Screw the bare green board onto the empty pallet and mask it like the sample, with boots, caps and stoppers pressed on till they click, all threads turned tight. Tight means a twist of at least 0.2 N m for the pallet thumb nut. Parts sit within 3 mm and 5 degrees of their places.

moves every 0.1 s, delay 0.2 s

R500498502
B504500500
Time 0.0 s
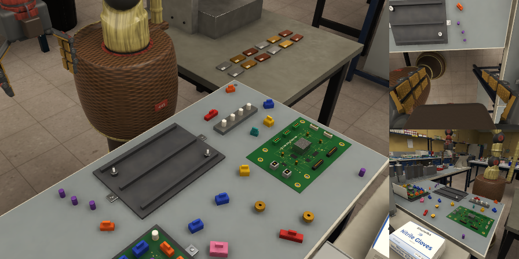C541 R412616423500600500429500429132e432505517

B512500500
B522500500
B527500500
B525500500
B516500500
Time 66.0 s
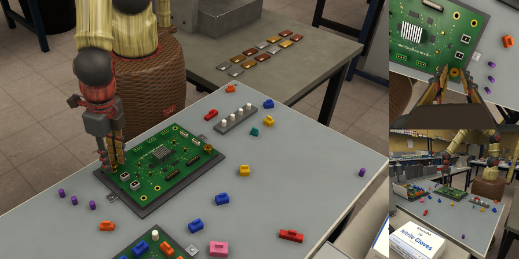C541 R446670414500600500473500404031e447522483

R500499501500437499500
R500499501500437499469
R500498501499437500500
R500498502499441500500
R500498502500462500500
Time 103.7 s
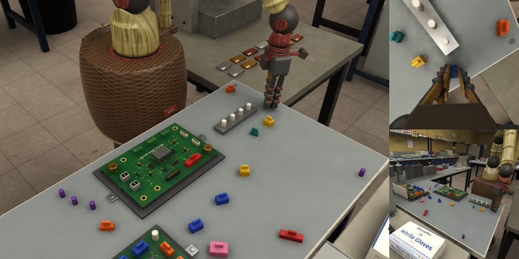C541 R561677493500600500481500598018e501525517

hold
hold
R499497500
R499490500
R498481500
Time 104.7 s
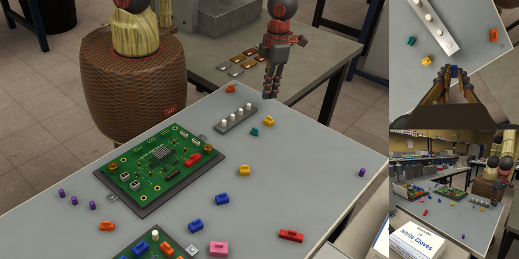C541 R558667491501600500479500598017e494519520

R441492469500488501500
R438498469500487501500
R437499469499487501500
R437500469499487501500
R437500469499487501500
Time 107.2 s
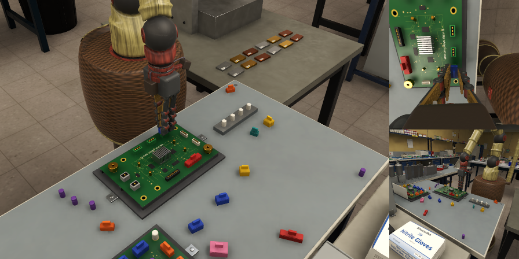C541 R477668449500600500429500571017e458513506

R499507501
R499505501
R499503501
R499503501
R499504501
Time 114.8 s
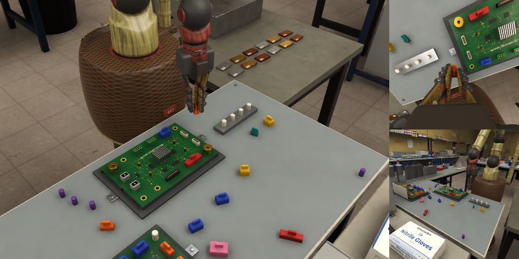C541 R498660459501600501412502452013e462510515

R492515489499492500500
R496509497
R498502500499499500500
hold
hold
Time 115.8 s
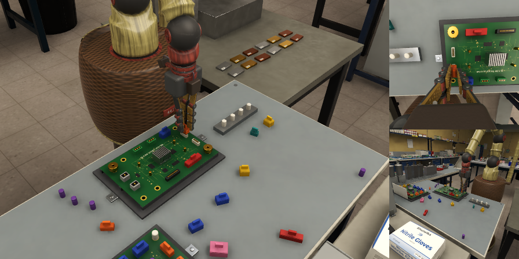C541 R491668449500600500429500429013e464514505

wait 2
R499499501
R499501502
R499503502
R499504502
R499504501
R499504501
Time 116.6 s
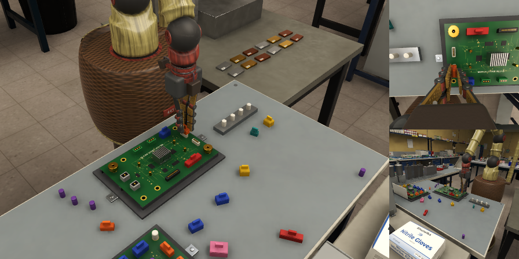C541 R491669450500600500429500429013e465515504

R499504500
R500506501
R500505501
R500504501
R499504501
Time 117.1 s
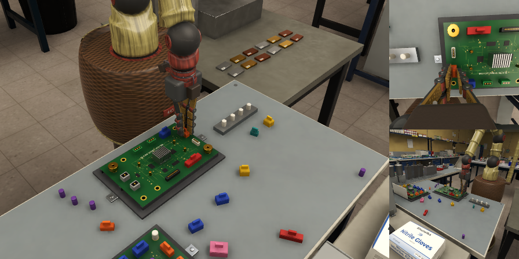C541 R491672449500600500429500429013e465516502

R499507501
R499509501
R499511501
R499512501
hold
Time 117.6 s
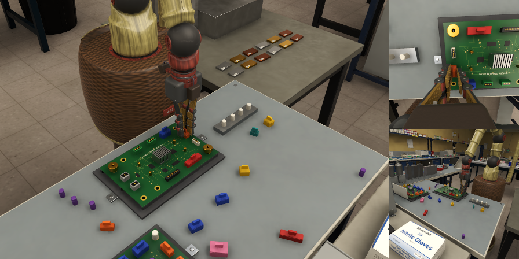C541 R491672449500600500429500429013e466516501

R499512502
hold
hold
R499505502
R499500502500500500510
R499499502
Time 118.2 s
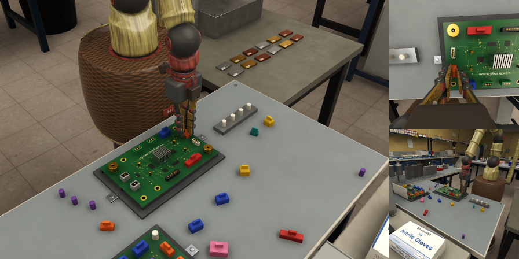C541 R491672449500600500429500429013e466517501

hold
hold
hold
R500498501
hold
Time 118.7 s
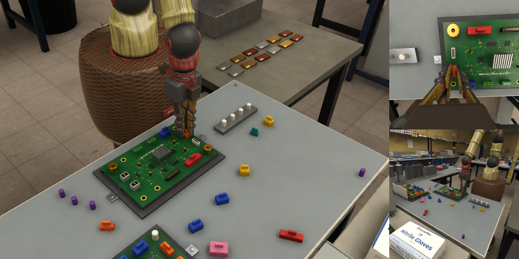C541 R491672449500600500429500429015e466516502

hold
R499497501
R500491500
R501483498500500500508
R508475489500498500500
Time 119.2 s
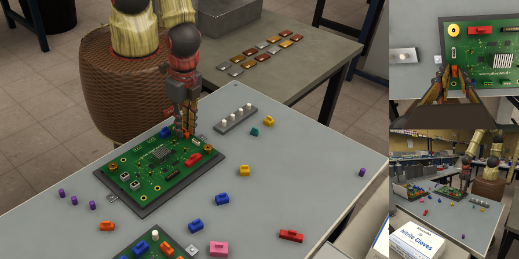C541 R491672450500600500429500429023e466516502

R517472478500496500500
R528477463500494500500
R536486452500492500500
R540494446500490500500
R541497445500490499500
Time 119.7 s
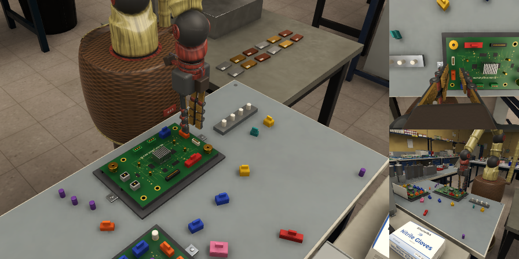C541 R498661441500600500433500426031e466514503

R541498446500490499500
R541498446499490499500
R541498446499490499500
R541499446499490499500
R542499445499490499500
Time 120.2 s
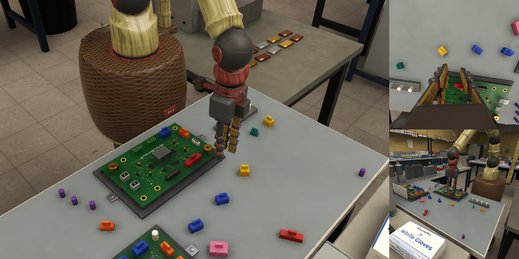C541 R519660413500600501446501416031e479525484

R542499445499490499500
R542500445498490499500
R540502447498490499500
R535508454499492500500
R528514462499494499500
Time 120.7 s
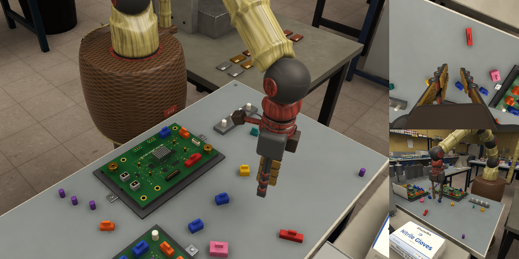C541 R541660385500600501462501407031e492544466

R518517476498496499500
R509514488498498499500
R503506497
R500501500
hold
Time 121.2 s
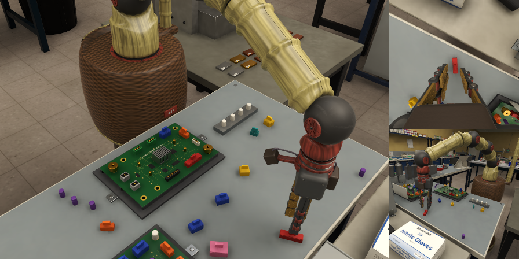C541 R554667368500600501471501404031e501565454

hold
hold
R499504502500499500500
R499509502
R499516502
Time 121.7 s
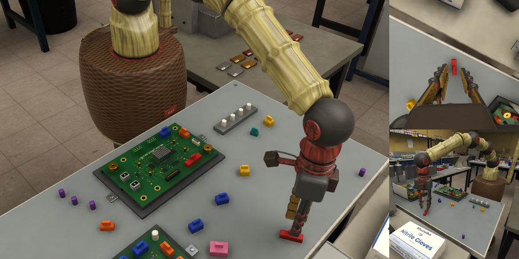C541 R554668368500600500471500404031e501566454

R499518501500500500476
R499517502
R499512502499500500469
hold
R500499501
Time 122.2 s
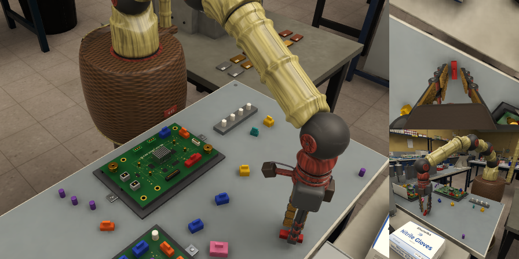C541 R554676368500600501472500404031e502571452

R500497501
hold
hold
hold
hold
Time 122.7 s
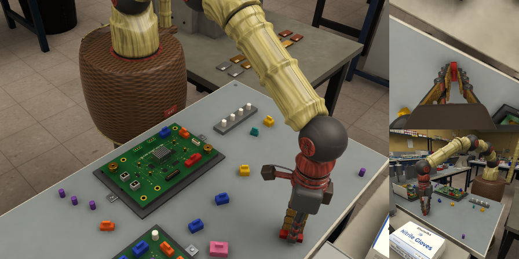C541 R554678368500600500472500404015e502571452

R499497502
R499490502
R498481502500499500500
R494468505500497500500
R486461510501495500500
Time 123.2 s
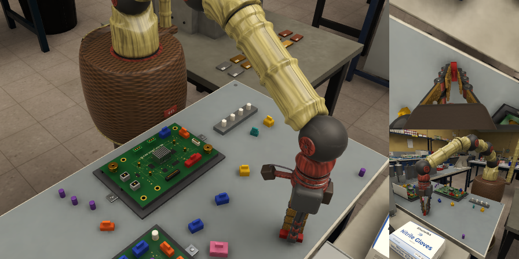C541 R554677368500600500472499404014e502570453

R473460517500489500500
R460469525501484500500
R449482532501478500500
R444491535501475500500
R441498536500473501500
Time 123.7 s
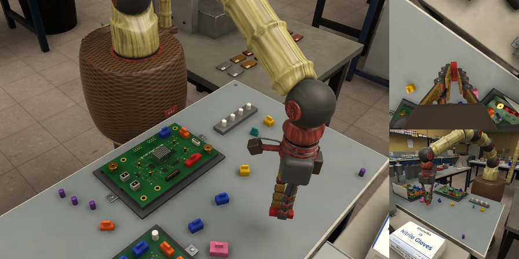C541 R544661374500600499486499401014e494552459

R441499537500473501500
R441499537501473501500
R441499537501473501500
R441500537501473501500
R443503536500473501500
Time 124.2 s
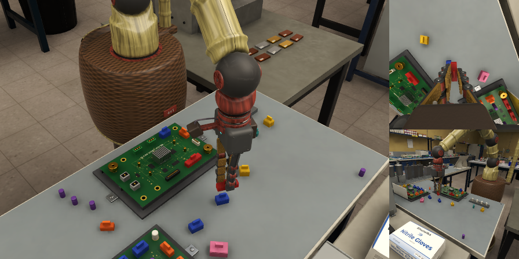C541 R515659391501600499532499405014e478532472

R450509531500477501500
R460516525501482501500
R475519516501489501500
R487516509500495501500
R496508504
